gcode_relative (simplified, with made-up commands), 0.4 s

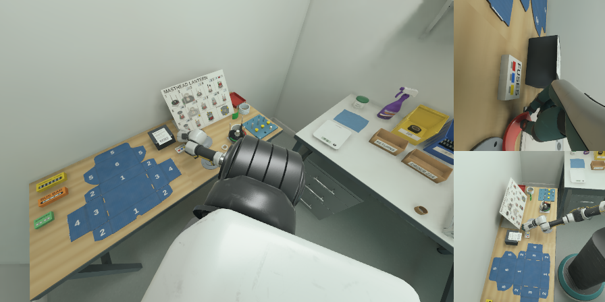R 479 -564 829, 25 -62 -74, 94 34 3, 0, tips 15 39 125, 16 57 125, 6 44 73, -10 40 65, -21 39 59. Base. Head -69 54. Camera 17 -74 1553, 22 -55 -81, -93 -37 0

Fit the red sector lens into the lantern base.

G91 G1 X2.8 Y1.2 Z0.6
M100 (thumb) 0.0 2.9 -0.7
M100 (index) 0.0 -2.3 -1.2
M100 (middle) 0.0 0.2 -2.4
M100 (ring) 0.0 0.1 -2.7
M100 (little) 0.8 -0.5 -3.3
